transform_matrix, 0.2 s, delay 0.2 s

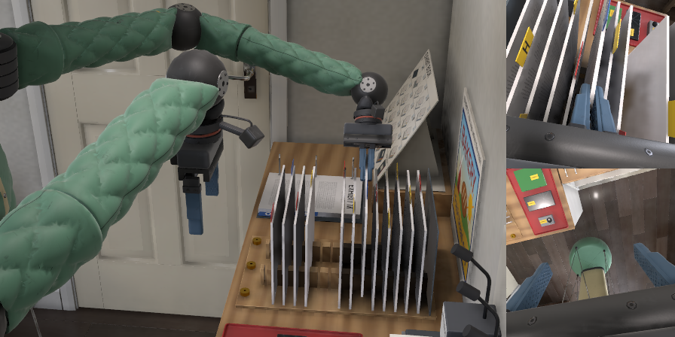R 625 -145 488, 0 0 -100, 0 -100 0, 110. L 873 440 250, 1 -64 -77, -100 -2 0, 4. Base. Camera 869 -1155 1081, -14 88 -46, 99 15 -2
right matrix: 1.000 0.000 -0.002 0.625 0.000 -1.000 -0.003 -0.145 -0.002 0.003 -1.000 0.488; gripper: 0.110
left matrix: 0.015 -1.000 0.010 0.873 -0.766 -0.018 -0.642 0.440 0.642 0.001 -0.767 0.250; gripper: 0.004
base: 0.000 0.000 0.000

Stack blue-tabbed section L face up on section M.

right matrix: 1.000 -0.001 -0.002 0.625 -0.001 -1.000 -0.002 -0.146 -0.002 0.002 -1.000 0.488
left matrix: 0.013 -1.000 0.013 0.871 -0.764 -0.018 -0.645 0.479 0.645 -0.001 -0.764 0.367; gripper: 0.000
